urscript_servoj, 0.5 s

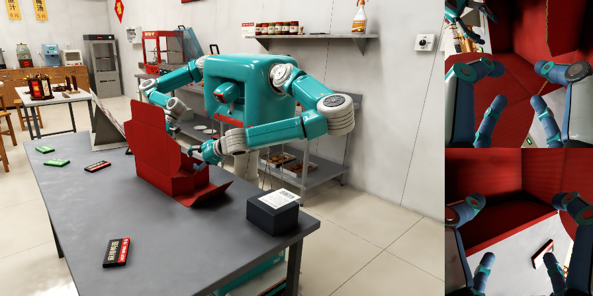R joints 60 42 -80 125 22 -81 137, 435 -98 96, 64 17 -75, 65 -63 41, 93, tips 0 -53 123, 53 0 123, 0 53 123, -53 0 123. L joints 35 77 -55 115 133 -34 -29, 396 207 147, 15 -85 -50, -75 23 -62, 47, tips 0 31 122, 29 0 121, 0 -29 122, -29 0 121. Torso joints 475. Base. Camera 882 1049 547, -54 -77 -35, -82 58 -1
servoj([1.0455, 0.7290, -1.3920, 2.1838, 0.3784, -1.4060, 2.3903]) # right
rq_move(67) # right
set_thumb([0.000, -0.053, 0.123]) # right
set_index([0.053, 0.000, 0.123]) # right
set_middle([0.000, 0.053, 0.123]) # right
set_ring([-0.053, 0.000, 0.123]) # right
servoj([0.6184, 1.3399, -0.9579, 2.0031, 2.3165, -0.5952, -0.5110]) # left
rq_move(160) # left
set_thumb([0.000, 0.031, 0.122]) # left
set_index([0.029, 0.000, 0.121]) # left
set_middle([0.000, -0.029, 0.122]) # left
set_ring([-0.029, 0.000, 0.121]) # left
set_torso([0.475])
set_base([0.000, 0.000, 0.0000])

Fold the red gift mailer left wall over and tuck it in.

servoj([1.3441, 0.7329, -1.4375, 2.0759, 0.9731, -1.2358, 1.6570]) # right
rq_move(66) # right
set_thumb([0.000, -0.054, 0.123]) # right
set_middle([0.000, 0.054, 0.123]) # right
servoj([0.7872, 1.5635, -1.1903, 2.0628, 2.1680, -0.5954, 0.2374]) # left
rq_move(159) # left
set_thumb([0.000, 0.031, 0.123]) # left
set_index([0.031, 0.000, 0.123]) # left
set_middle([0.000, -0.030, 0.123]) # left
set_ring([-0.031, 0.000, 0.123]) # left
